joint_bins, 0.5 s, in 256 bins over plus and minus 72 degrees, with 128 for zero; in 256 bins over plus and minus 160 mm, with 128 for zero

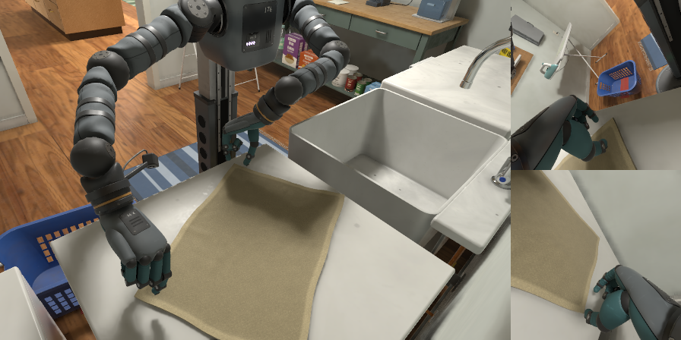R joints 45 73 -46 53 102 -45 -57, 480 -571 45, 12 -25 -96, 95 30 4, 21, tips 15 21 124, 15 71 125, 6 43 74, -10 40 66, -21 39 60. L joints 73 -13 -87 67 105 -67 -85, 303 -228 44, 14 -24 -96, 89 46 2, 21, tips 15 -22 124, 16 -71 126, 6 -43 74, -10 -40 66, -22 -39 59. Torso joints 732. Camera 817 -661 545, -56 55 -62, 66 75 6

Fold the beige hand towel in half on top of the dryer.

126 128 128 129 129 130 128 55 128 128 128 128 128 128 128 128 128 128 128 128 128 128 128 127 129 127 129 127 129 128 56 128 128 128 128 128 128 128 128 128 128 128 128 128 128 128 128
